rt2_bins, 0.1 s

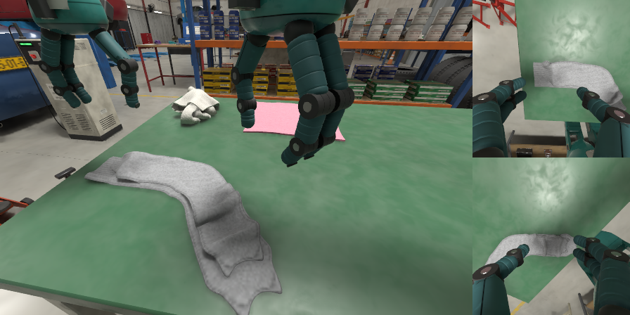R 381 3 960, 0 -1 -100, -77 -64 1, 69, tips 0 -44 145, 12 43 147, -12 43 147. L 463 274 960, 0 0 -100, 0 -100 0, 80, tips 0 49 145, 12 -47 147, -12 -47 147. Base. Head 9 34. Camera 195 13 1048, 82 12 -57, 15 -99 0

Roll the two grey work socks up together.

0 128 128 128 128 128 128 114 128 128 128 128 128 128 128 128 128 128 130 124 126 128 128 116 128 133 128 128 123 128 128 123 128 128 128 128 128 128
